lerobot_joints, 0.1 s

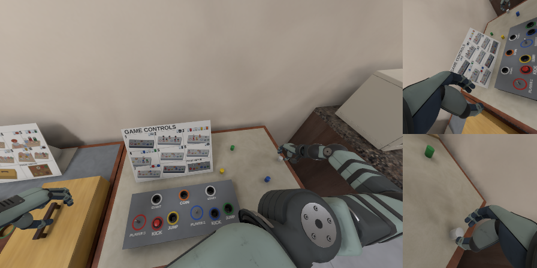R joints 108 122 58 87 38 -3 -108, 245 -644 858, 0 1 -100, 95 -31 0, 34, tips 12 16 104, 20 62 105, 5 63 105, -8 34 56. L joints 154 80 57 133 66 -24 -76, 365 243 1130, 0 0 -100, -63 77 0, 34, tips 13 -16 104, 20 -63 106, 6 -63 105, -8 -34 56. Torso joints 789. Base. Head -30 49. Camera 119 -40 1519, 57 -32 -76, -49 -87 0
{"right_j1.pos": 108.4, "right_j2.pos": 122.3, "right_j3.pos": 57.6, "right_j4.pos": 86.6, "right_j5.pos": 37.6, "right_j6.pos": -2.7, "right_j7.pos": -108.0, "right_grip.pos": 42, "right_thumb_x.pos": 12.5, "right_thumb_y.pos": 16.3, "right_thumb_z.pos": 104.5, "right_index_x.pos": 19.8, "right_index_y.pos": 62.5, "right_index_z.pos": 105.2, "right_middle_x.pos": 5.3, "right_middle_y.pos": 62.6, "right_middle_z.pos": 105.3, "right_ring_x.pos": -8.4, "right_ring_y.pos": 33.8, "right_ring_z.pos": 55.7, "left_j1.pos": 154.3, "left_j2.pos": 80.0, "left_j3.pos": 57.3, "left_j4.pos": 133.4, "left_j5.pos": 66.1, "left_j6.pos": -24.4, "left_j7.pos": -76.1, "left_grip.pos": 42, "left_thumb_x.pos": 12.6, "left_thumb_y.pos": -16.2, "left_thumb_z.pos": 104.0, "left_index_x.pos": 19.8, "left_index_y.pos": -62.6, "left_index_z.pos": 105.6, "left_middle_x.pos": 5.6, "left_middle_y.pos": -62.6, "left_middle_z.pos": 105.4, "left_ring_x.pos": -8.2, "left_ring_y.pos": -33.5, "left_ring_z.pos": 55.7, "t1.pos": 789.3, "forward.pos": 0.0, "left.pos": 0.0, "turn_left.pos": 0.0, "pan.pos": -29.6, "tilt.pos": 49.2}

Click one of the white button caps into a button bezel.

{"right_j1.pos": 109.4, "right_j2.pos": 122.2, "right_j3.pos": 55.3, "right_j4.pos": 85.9, "right_j5.pos": 36.0, "right_j6.pos": -2.2, "right_j7.pos": -107.6, "right_grip.pos": 42, "right_thumb_x.pos": 12.6, "right_thumb_y.pos": 16.1, "right_thumb_z.pos": 104.5, "right_index_x.pos": 19.8, "right_index_y.pos": 62.3, "right_index_z.pos": 105.2, "right_middle_x.pos": 5.2, "right_middle_y.pos": 62.4, "right_middle_z.pos": 105.2, "right_ring_x.pos": -8.4, "right_ring_y.pos": 33.3, "right_ring_z.pos": 55.3, "left_j1.pos": 154.6, "left_j2.pos": 80.2, "left_j3.pos": 57.3, "left_j4.pos": 133.2, "left_j5.pos": 66.6, "left_j6.pos": -24.2, "left_j7.pos": -75.5, "left_grip.pos": 42, "left_thumb_x.pos": 12.7, "left_thumb_y.pos": -15.6, "left_thumb_z.pos": 103.8, "left_index_x.pos": 19.7, "left_index_y.pos": -62.7, "left_index_z.pos": 105.6, "left_middle_x.pos": 5.2, "left_middle_y.pos": -62.9, "left_middle_z.pos": 105.4, "left_ring_x.pos": -8.1, "left_ring_y.pos": -33.6, "left_ring_z.pos": 55.0, "t1.pos": 789.3, "forward.pos": 0.0, "left.pos": 0.0, "turn_left.pos": 0.0, "pan.pos": -29.6, "tilt.pos": 49.2}
